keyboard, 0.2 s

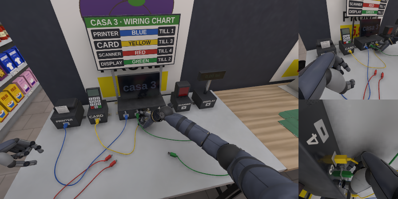R -67 588 551, -82 11 56, 2 99 -17, 17, tips 15 24 124, 14 70 125, 7 43 71, -10 40 66, -21 39 59. L -406 453 227, 64 76 11, 4 11 -99, 13, tips 14 -27 124, 15 -67 125, 7 -44 74, -10 -40 66, -21 -39 59. Base. Head -12 40. Camera 631, 0 64 77, 100 0 0

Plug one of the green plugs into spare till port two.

R> d5 x1 thumb 0 1 0 middle 0 0 1
